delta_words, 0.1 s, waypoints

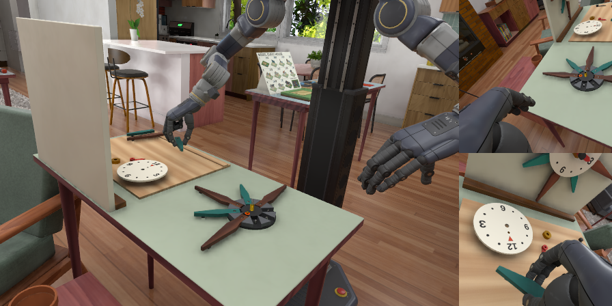R -137 357 978, 0 100 -3, -97 0 -26, 16, tips 15 31 124, 24 61 126, 7 62 125, -9 40 58, -21 40 53. L 308 233 515, -3 97 26, 99 0 13, 96, tips 15 12 123, 21 -106 124, 4 -106 125, -13 -107 122, -28 -104 102. Base. Camera 1217, 2 37 93, 100 -6 0

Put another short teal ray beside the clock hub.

R right 90 near 80 ccw 26 close 14t501515495i499491497m500495498r499502498l500501499 L right 0 tipright 1 B499500500
